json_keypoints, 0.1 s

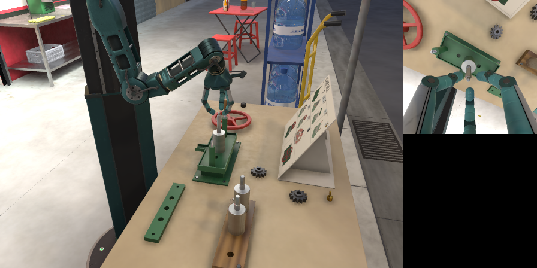R 106 346 225, 0 5 -100, 85 -53 -3, 31, tips 0 -24 152, 21 12 152, -21 12 152. Base. Camera 1100 19 719, -84 22 -49, 26 96 -2
{"arm": {"points": [106.0, 340.1, 344.6, 84.4, 360.0, 225.4, 127.8, 332.7, 224.0], "thumb": [0.0, -24.3, 152.3], "index": [20.7, 11.9, 152.2], "middle": [-20.6, 11.9, 151.9]}, "base": [0.0, 0.0, 0.000]}

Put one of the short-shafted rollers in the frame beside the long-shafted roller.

{"arm": {"points": [121.3, 318.2, 352.0, 103.0, 363.7, 239.6, 146.4, 336.4, 233.3], "thumb": [0.0, -24.4, 152.3], "index": [20.5, 12.1, 152.2], "middle": [-20.8, 11.8, 151.9]}}
